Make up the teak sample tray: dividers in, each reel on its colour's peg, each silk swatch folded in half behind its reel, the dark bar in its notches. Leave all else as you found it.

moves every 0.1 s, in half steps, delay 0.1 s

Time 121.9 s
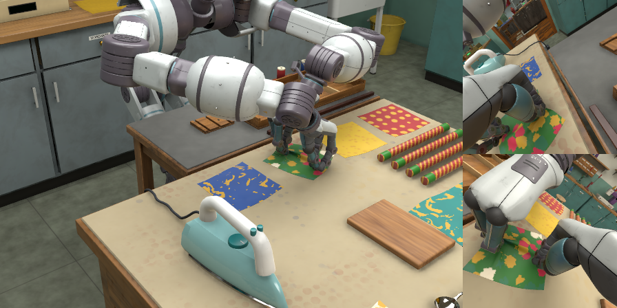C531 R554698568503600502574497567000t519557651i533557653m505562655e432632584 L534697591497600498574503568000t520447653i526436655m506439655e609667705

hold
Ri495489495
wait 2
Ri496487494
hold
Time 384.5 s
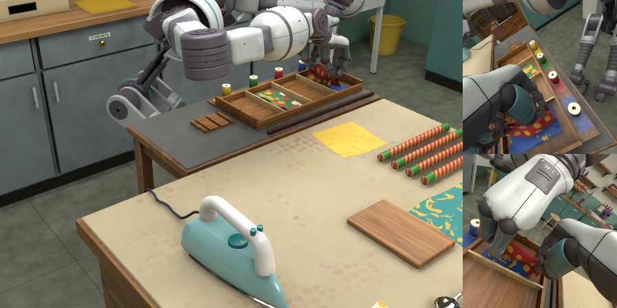C531 R583684689514598511578482560000t521551652i529567654m506565652e481627580 L567683712508599515579485560000t522449652i530432654m506437652e607665818

R487516489 L487516489
R485514489 L487514489
R485512487 L487512489
R485510487 L485510489
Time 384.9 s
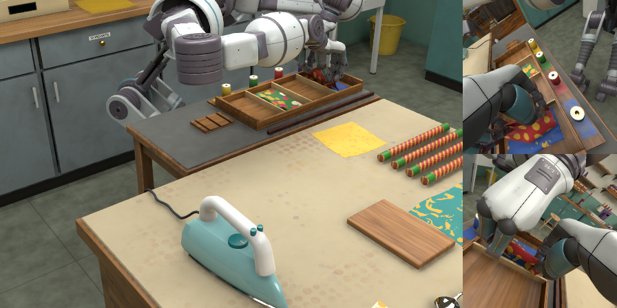C531 R581687687515598511578482560000t521551652i529567654m506565652e477630579 L565686709508598515579484560000t522449652i530432654m506437652e608666815

R485510489 L483510488
R485508489 L483508486
R485506487 L485506487
R485504487 L485504489
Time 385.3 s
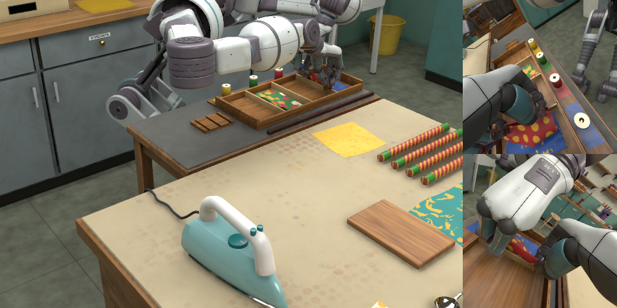C531 R577689684515598511578482560000t521551652i529567654m506565652e472632578 L561688707509598515579484560000t522449652i530432654m506437652e608667812

R485506489 L485504489
R485506489 L487506489
R487506489 L487506489
R487504489 L488506490e502496488
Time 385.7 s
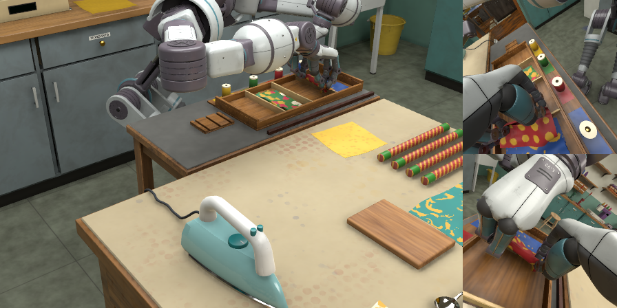C531 R574690682515598511578482560000t521551652i529567654m506565652e467634578 L558689705509598515579484560000t522449652i530432654m506437652e608668809

R488506492 L488506492
R488506492 L488506492
R490506491 L488504492
R492504491 L490504493
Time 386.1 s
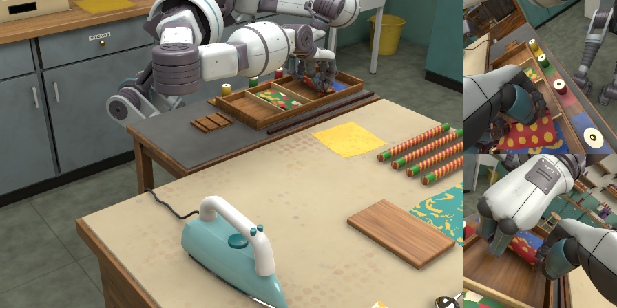C531 R572691680515598511578482560000t521551652i529567654m506565652e463635577 L556690703509598515579484560000t522449652i530432654m506437652e608668807

R493502496 L494504494
R496502499
hold
L500500500
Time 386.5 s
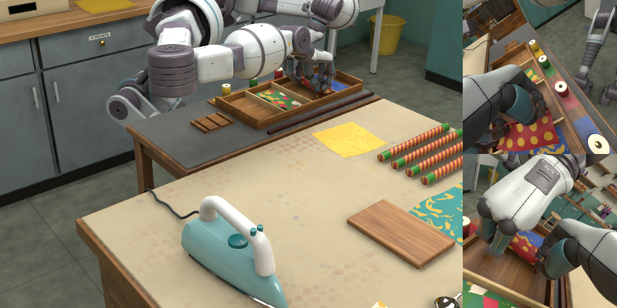C531 R571692679515598511578482560000t521551652i529567654m506565652e462636577 L555691702508598515579484560000t522449652i530432654m506437652e608668806

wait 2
R499500497
L498500499
R497502497500498500500 L497502497
R497504497 L495504496500498500500
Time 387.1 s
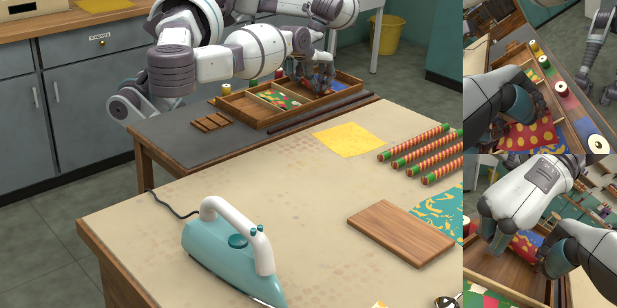C531 R570692679515598511578482560000t521551652i529567654m506565652e461636577 L554691702508599515579484560000t522449652i530432654m506437652e608668806

R495504496500496500500 L494504494
R495504496 L492504493500496500500
R495504494500496500500 L492504493
R495504494 L492502493500496500500
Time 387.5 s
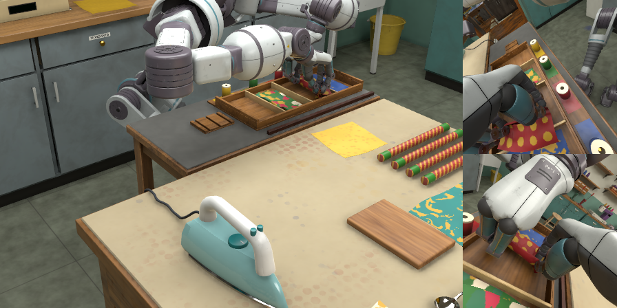C531 R570692678514598511576482562000t521551652i529567654m506565652e460637577 L553692700508598515577484561000t522449652i530432654m506437652e608669805

R494502494500496500500 L492502491
R492500493 L490502491500496500500
R494500494500496500500 L490502491500496500500
R494502494502496501500 L490500493500496500500
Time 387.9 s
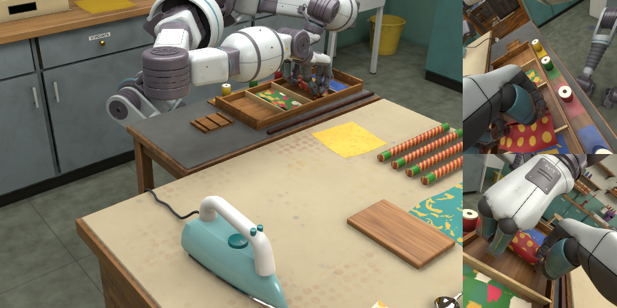C531 R568693677514598512575482564000t521551652i529567654m506565652e457638577 L551692699508598516576484563000t522449652i530432654m506437652e608669803

R494502494502496501500 L490500493500496500500
R492500493500496500500 L490500493
R494500494 L492500491500498500500
R493500496500498500500 L492500493500498500500
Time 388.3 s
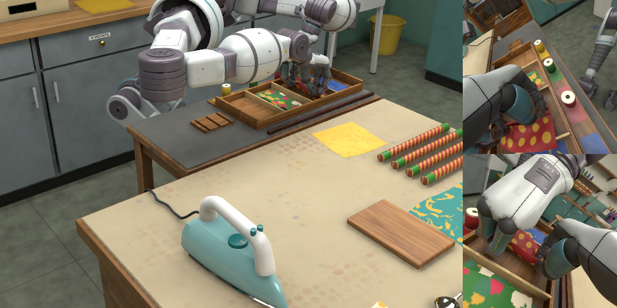C531 R567693676514598512573481566000t521551652i529567654m506565652e455639577 L549692697508598516574484565000t522449652i530432654m506437652e609668801

hold
R499500497500498500500 L497502497500498500500
Rt503519493
hold
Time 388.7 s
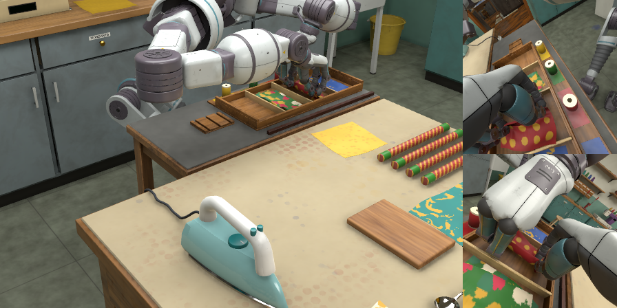C531 R566693675514598513572481567000t521551652i529567654m506565652e454639577 L548693696507598516573484566000t522449652i530432654m506437652e609668800

hold
hold
Rm501496498
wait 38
R498498499499500502500 L500496500
R498492499 L500492500499500502500
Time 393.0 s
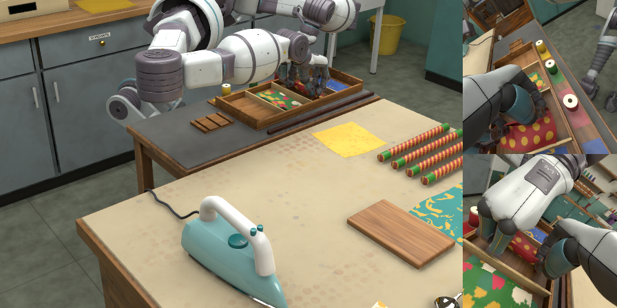C531 R566693675513598512572482567000t521551652i529567654m506565653e454639577 L548692696507598516573484566000t522449652i530432654m506437652e609668800

R499484497497502501500 L498484499497502503500
R497478497497502503500 L498480499497502503500
R497474497496504505500 L498474499497502503500
R495470496496504505500 L498470499496502505500e502486501
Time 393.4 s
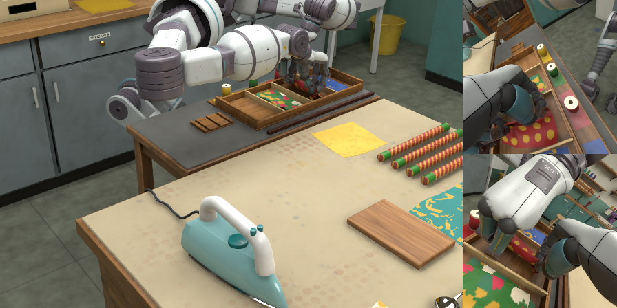C531 R565689674512599511574484566000t521551652i529567654m506565653e454637577 L548688696505599514575487565000t522449652i530432654m506437652e609668800

R493466496494504505500 L497466497496502505500
R490464493494504506500 L493466496496504507500
R487464489494504506500 L488464492494504506500
R481464486493504508500e496496501 L485464489494504506500
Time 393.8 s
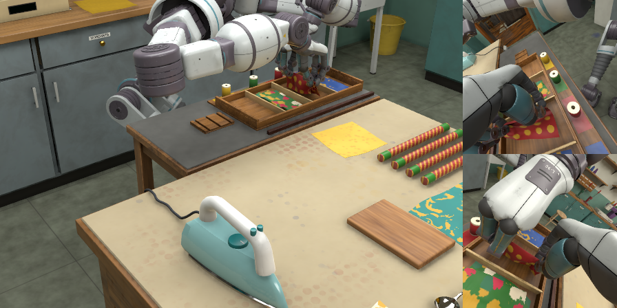C531 R563682673508599507576490564000t521551652i529567654m506565653e454635577 L546681695501599510577492564000t522449652i530432654m506437652e609666799

R478462485493504508500 L481464486493504508500
R474464481493504508500 L478464485493504508500
R475468480493504508500 L476468484493504508500
R472474481493504510500 L474474481493502508500
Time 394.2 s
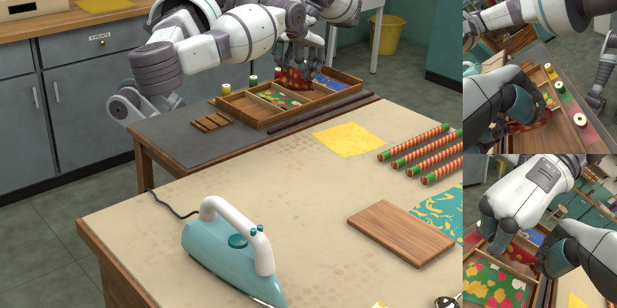C531 R558674669503600502578497562000t521551652i529568654m506565653e451634578 L541674691496600505579499562000t522449652i530432654m506437652e609665795

R471482478493502510500 L472484481493500510500
R471490478493500510500 L472490481493500510500
R472498481493500510500 L472500481493500510500
R476504482493500510500 L474506481493500510500
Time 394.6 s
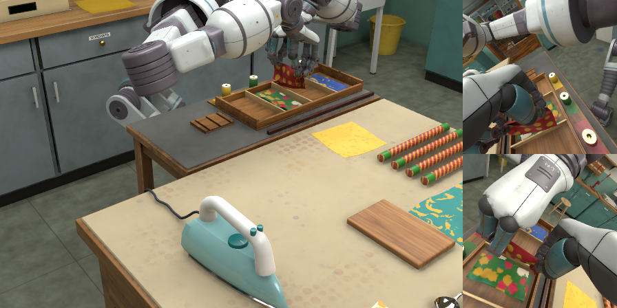C531 R551672664496600497579505561000t521551652i529568654m506565653e448635578 L535671687490599500578508561000t522449652i530432654m506437652e608668791

R483514486493500510500 L481516488495500509500
R490520493493500508500 L488520492496500507500
R494528498494500506500 L497526497494500506500e495528515
R500530500496500505500 L500530500494500506500
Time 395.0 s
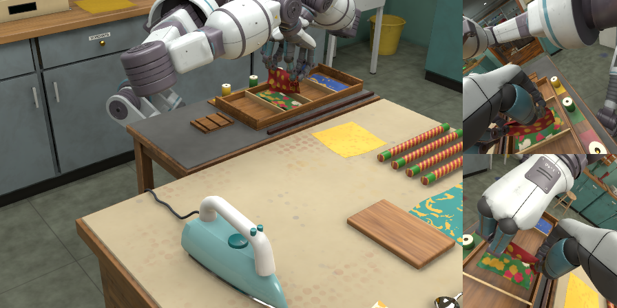C531 R548676662490599492578512561000t521551652i529568654m506565653e448635578 L532675685484599497578514561000t522449652i530432654m506437652e607674791

R503528503496500505500 L503530505
R507526504 L506528506497498503500
R508526507497500501500 L508526507
R510524509 L510524507499500502500
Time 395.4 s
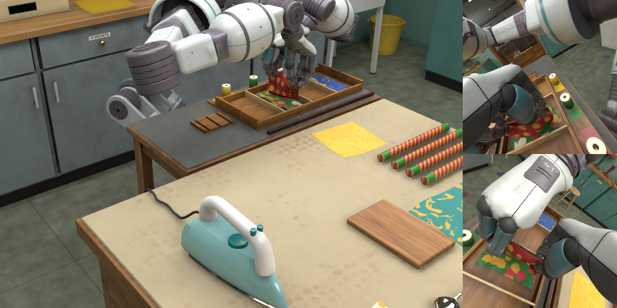C531 R550682663488599491578515560000t521551652i529568654m506565653e452634578 L533681686482598494577518561000t522449652i530432654m506437652e606680796

R512520510 L512520510
R513518511 L513518511
R513516511 L515516511
R515514511500500500500 L515514511
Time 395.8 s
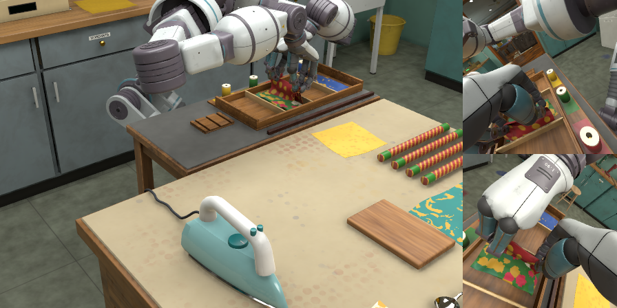C531 R552686665488599490578516560000t521551652i529568654m506565653e456633578 L536685688481598494577518561000t522449652i530432654m506437652e605683799

R515512511 L515512511
R515512513 L515512511
R515510513e529498503 L515510513
R517510512 L517508514
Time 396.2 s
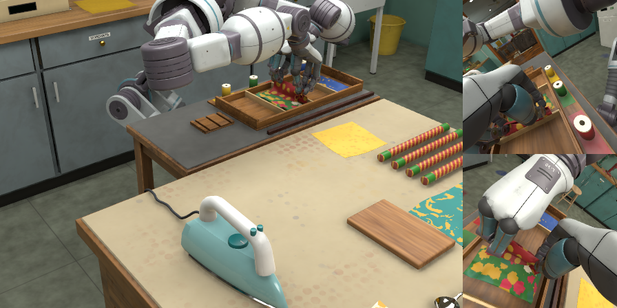C531 R555688668487599490578516560000t521551652i529568654m506565653e461631578 L539688690481598494577518561000t522449652i530432654m506437652e604685803

R517508512 L517508512
R517506512 L517508512
R515506511 L515506513
R513506511 L515506513
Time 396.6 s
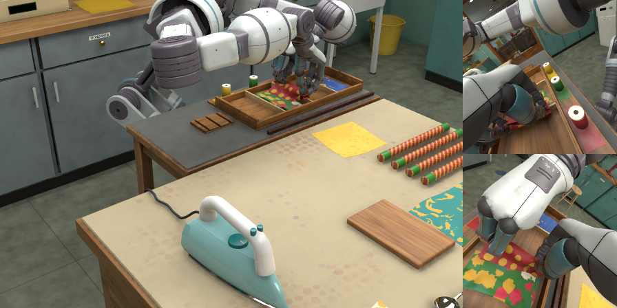C531 R559690670487599490578516560000t521551652i529568654m506565653e466630578 L543689693481598494577518561000t522449652i530432654m506437652e604686807

R513506512 L513506511
R513504511 L514506509
R513506511 L512506508
R512506510 L512506510e498498518
